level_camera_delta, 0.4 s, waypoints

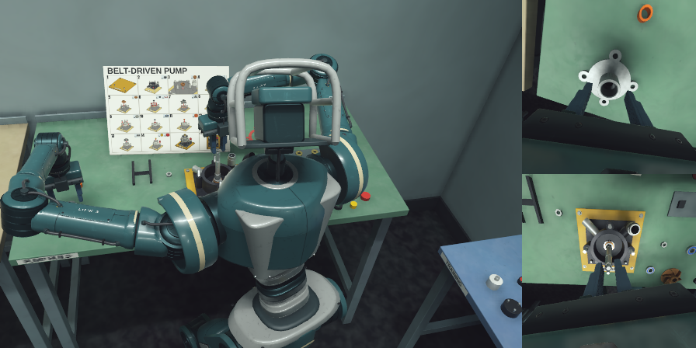R -67 907 1085, -1 100 0, 88 1 47, 20. L -490 999 925, 0 100 1, 92 0 40, 59. Base. Camera 1082, 5 68 73, 100 -7 0

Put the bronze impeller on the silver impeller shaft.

R557473486490447507521 L500500500 B500500500
